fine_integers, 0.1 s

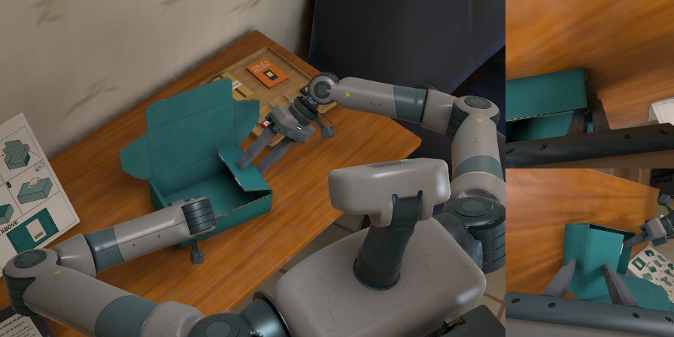R 621 -132 90, 0 71 -71, 1 71 71, 61. L 604 102 26, 59 1 -81, 1 100 2, 9. Base. Camera -324 468 1420, 54 -34 -77, -49 -87 5
62110,-13180,8981,-115,-28984,-12042,6129,60440,10199,2585,193,25124,203,894,0,0,0

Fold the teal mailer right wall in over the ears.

62094,-13067,8736,-192,-29469,-11475,6117,60424,10251,2208,327,25136,501,0,-1,19,2
